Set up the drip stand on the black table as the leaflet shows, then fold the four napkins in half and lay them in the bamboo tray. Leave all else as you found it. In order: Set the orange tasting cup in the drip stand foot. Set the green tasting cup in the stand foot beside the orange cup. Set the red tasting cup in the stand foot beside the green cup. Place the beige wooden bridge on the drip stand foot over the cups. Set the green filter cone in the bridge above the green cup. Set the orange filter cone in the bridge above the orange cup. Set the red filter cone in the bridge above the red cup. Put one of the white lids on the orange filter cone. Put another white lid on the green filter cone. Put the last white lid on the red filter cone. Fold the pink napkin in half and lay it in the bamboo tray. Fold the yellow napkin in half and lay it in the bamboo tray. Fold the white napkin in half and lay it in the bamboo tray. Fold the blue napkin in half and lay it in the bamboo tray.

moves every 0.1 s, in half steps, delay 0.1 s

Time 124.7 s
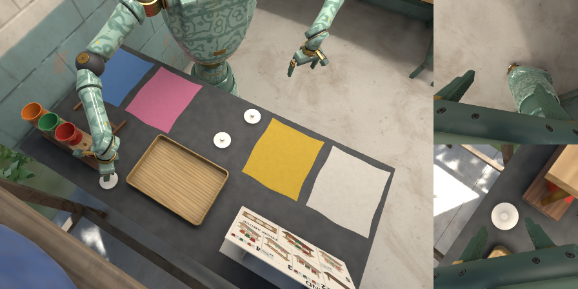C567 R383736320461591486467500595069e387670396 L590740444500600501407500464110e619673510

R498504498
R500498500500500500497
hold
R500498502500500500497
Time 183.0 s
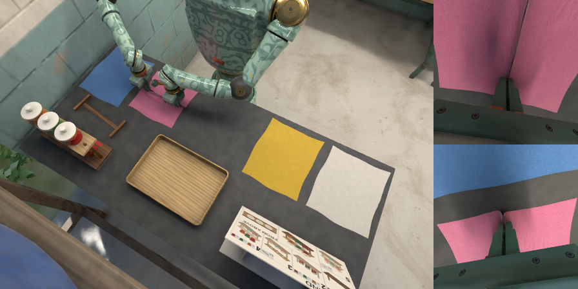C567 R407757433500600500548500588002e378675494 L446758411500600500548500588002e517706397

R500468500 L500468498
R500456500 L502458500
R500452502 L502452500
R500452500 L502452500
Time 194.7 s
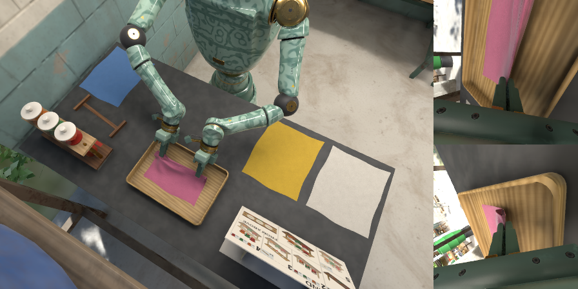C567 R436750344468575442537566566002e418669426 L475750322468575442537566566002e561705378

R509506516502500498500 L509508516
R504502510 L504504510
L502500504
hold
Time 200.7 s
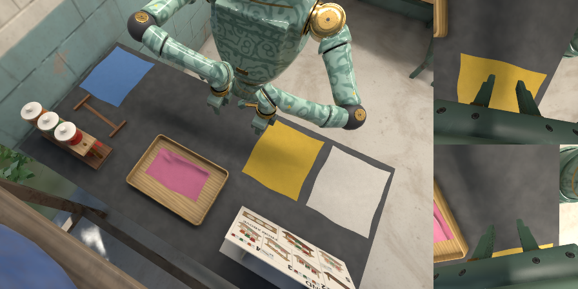C567 R505722379500600500549500587039e443647411 L544723357500600500549500587039e614685349

B500553500
B500553500
B500550500
B500545499
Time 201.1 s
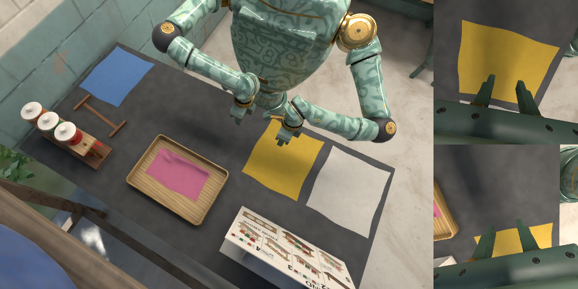C567 R523722369500600500549500587039e463647399 L562723347500600500549500587039e634685338

B501541499
B501536500
B500530500
B500523500
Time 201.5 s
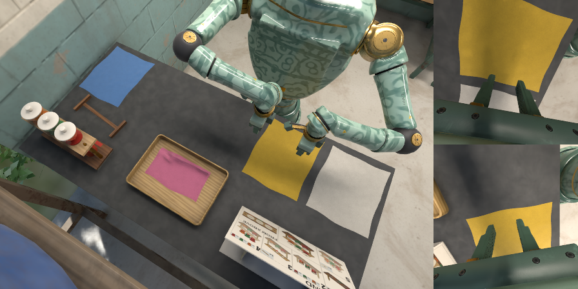C567 R538722360500600500549500587039e477647391 L577723338500600500549500587039e648685330

B500515500
B500507500
hold
hold
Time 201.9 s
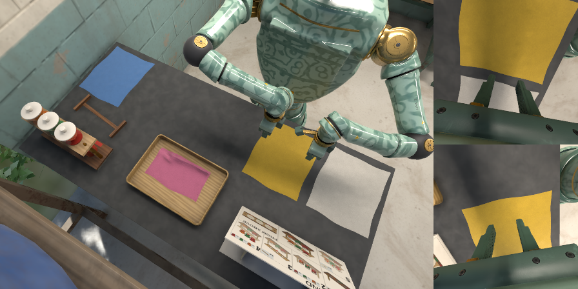C567 R543722358500600500549500587039e481647389 L582723335500600500549500587039e652685328

hold
hold
R502512500 L502512500
R504526500 L504526500
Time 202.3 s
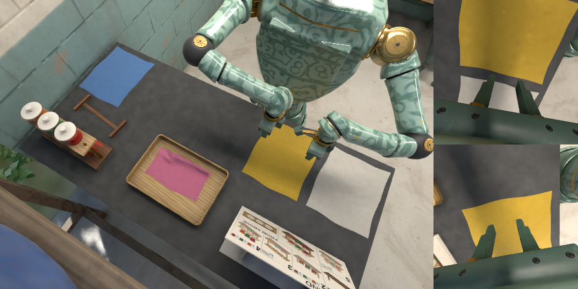C567 R543723358500600500549500587039e481647389 L582723335500600500549500587039e652686328

R508542498 L506542500
R508554498 L508552498
R508558498500498500500 L508558498
R506556498 L506558498500498500500e509544534
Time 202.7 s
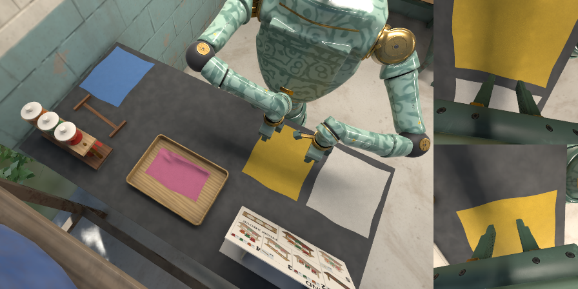C567 R544733357500600500549500587039e483655388 L583733335500600500549500587039e654693333

R502558500 L504558500
R502558502 L502558500
R502560500 L502558500
R500556500 L500554500
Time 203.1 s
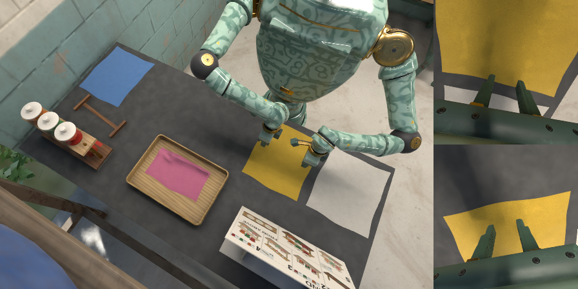C567 R545746357500600500548500588039e486663387 L584747335500600501548499588039e655702340

R500546500 L500544500
R500532500 L500532502
R500516502 L500516502
hold
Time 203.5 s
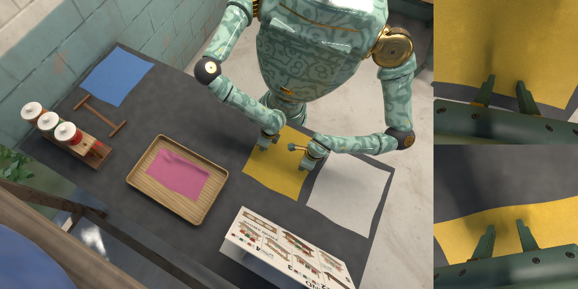C567 R545756357500600500548500588039e487668387 L584756335500600501548499588039e655705344

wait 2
L500500500
R500500500
R500502500 L500502500
R500504500
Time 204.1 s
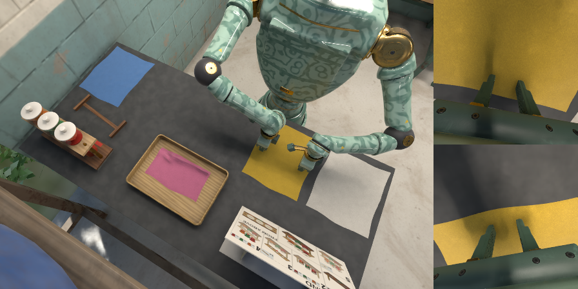C567 R545756357500600500548500588039e487669387 L584756335500600500548499588039e655705344

R500504500 L500504500
R502504502 L500504500
R502504502 L500504502
R500504500 L500504502
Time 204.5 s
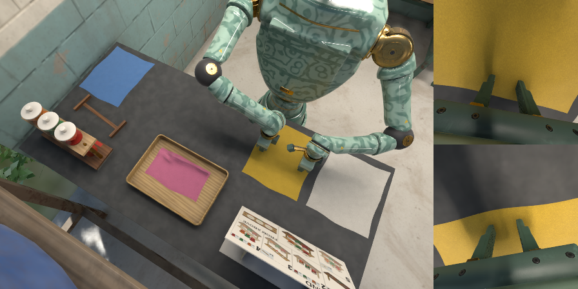C567 R545757357500600500548500588039e488669387 L584757335500600500548500588039e655706344

R500504500 L500504500
R500504500 L500504500
R500506500 L502504500
L502504500
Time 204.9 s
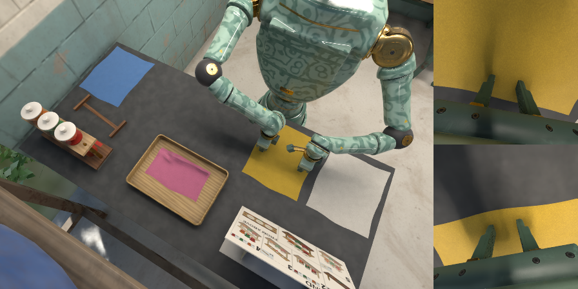C567 R545758357500600500548500588039e488670387 L584758335500600500548500588039e655706345

hold
hold
R500504500500500500495 L502506502500500500495
hold
L502504500
